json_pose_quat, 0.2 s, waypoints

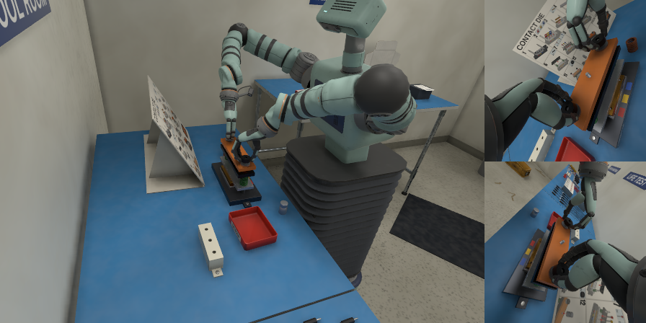R 436 -77 154, 0 -1 -100, 33 95 -1, 21, tips 14 22 104, 20 56 105, 6 56 105. L 434 83 153, -1 1 -100, -88 47 1, 21, tips 14 -23 104, 20 -56 105, 5 -57 105. Base. Camera 732 786 619, -32 -78 -53, -94 33 7
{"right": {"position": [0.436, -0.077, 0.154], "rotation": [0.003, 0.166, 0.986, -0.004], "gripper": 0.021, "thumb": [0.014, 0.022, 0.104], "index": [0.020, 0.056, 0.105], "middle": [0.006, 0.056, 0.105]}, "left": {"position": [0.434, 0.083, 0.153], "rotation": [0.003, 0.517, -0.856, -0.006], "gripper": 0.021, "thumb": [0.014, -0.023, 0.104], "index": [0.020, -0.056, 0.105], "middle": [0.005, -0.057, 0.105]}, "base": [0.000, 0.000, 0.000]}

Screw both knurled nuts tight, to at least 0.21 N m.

{"right": {"rotation": [0.001, 0.340, 0.941, -0.005], "gripper": 0.006, "thumb": [0.013, 0.032, 0.101], "index": [0.020, 0.052, 0.104], "middle": [0.005, 0.049, 0.103]}, "left": {"position": [0.435, 0.084, 0.153], "rotation": [0.005, 0.352, -0.936, -0.004], "gripper": 0.006, "thumb": [0.013, -0.032, 0.102], "index": [0.019, -0.052, 0.104], "middle": [0.005, -0.052, 0.104]}}
